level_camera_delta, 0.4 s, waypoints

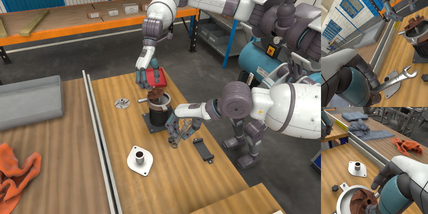R -31 589 802, 28 95 -15, -67 8 -74, 39, tips 21 28 153, 30 88 155, 6 87 154. L 85 586 486, -18 98 -10, 90 13 -41, 10, tips 21 -43 153, 30 -73 154, 6 -74 154. Base. Camera 1528, 1 68 73, 100 -2 0

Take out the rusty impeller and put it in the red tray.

R510530498500500500492t500503500i500496500m500498500 L500500500500501500490t501483495i499512496m500506498 B500500500
